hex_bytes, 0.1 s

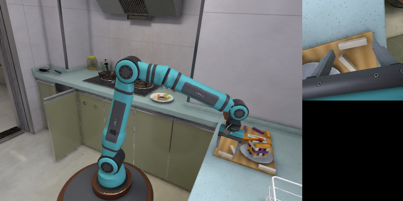R 428 586 791, 0 100 0, -86 0 51, 83. Base. Camera 1030, 2 39 92, 100 -6 0

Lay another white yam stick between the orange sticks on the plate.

7FE7FF8478008008003F1800800800
